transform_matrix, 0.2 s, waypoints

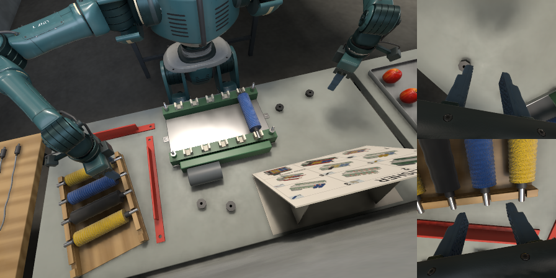R 414 -364 929, 0 0 -100, -95 -32 0, 54. L 320 400 966, 0 0 -100, 64 -77 0, 38. Base. Camera 690 -85 1491, -46 5 -89, 23 97 -7
right matrix: 0.324 -0.946 0.000 0.414 -0.946 -0.324 -0.005 -0.364 0.004 0.001 -1.000 0.929; gripper: 0.054
left matrix: 0.767 0.642 0.002 0.320 0.642 -0.767 -0.001 0.400 0.001 0.002 -1.000 0.966; gripper: 0.038
base: 0.000 0.000 0.000

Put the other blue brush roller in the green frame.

right matrix: 0.246 -0.969 -0.009 0.422 -0.969 -0.246 -0.006 -0.397 0.004 0.010 -1.000 0.926
left matrix: 0.767 0.642 0.001 0.320 0.642 -0.767 0.000 0.400 0.001 0.001 -1.000 0.966
